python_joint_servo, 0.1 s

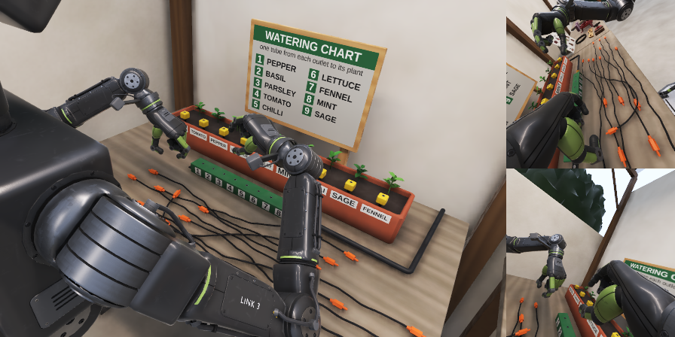R joints 36 28 -23 103 97 -53 -31, 495 -28 253, 13 76 -64, 36 57 74, 23, tips 15 20 125, 15 73 126, 6 44 74, -10 40 66, -21 39 59. L joints 44 41 -31 104 82 -87 -30, 452 162 139, -3 -2 -100, -28 96 -1, 26, tips 16 -18 107, 16 -76 108, 6 -44 74, -10 -40 66, -22 -39 60. Torso joints 414. Base. Camera -97 -470 664, 70 45 -56, 58 -81 8
right.servo_j([0.620, 0.482, -0.393, 1.801, 1.686, -0.921, -0.546])
right.gripper.move(0.023)
right.move_thumb(0.015, 0.020, 0.125)
right.move_index(0.015, 0.073, 0.126)
right.move_middle(0.006, 0.044, 0.074)
right.move_ring(-0.010, 0.040, 0.066)
right.move_little(-0.021, 0.039, 0.059)
left.servo_j([0.764, 0.711, -0.548, 1.822, 1.429, -1.521, -0.522])
left.gripper.move(0.026)
left.move_thumb(0.016, -0.018, 0.107)
left.move_index(0.016, -0.076, 0.108)
left.move_middle(0.006, -0.044, 0.074)
left.move_ring(-0.010, -0.040, 0.066)
left.move_little(-0.022, -0.039, 0.060)
torso.move(0.414)
base.move(0.000, 0.000, 0.000)

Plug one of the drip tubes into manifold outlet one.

left.servo_j([0.686, 0.723, -0.564, 1.811, 1.382, -1.453, -0.609])
left.move_index(0.017, -0.076, 0.108)
left.move_little(-0.021, -0.039, 0.060)
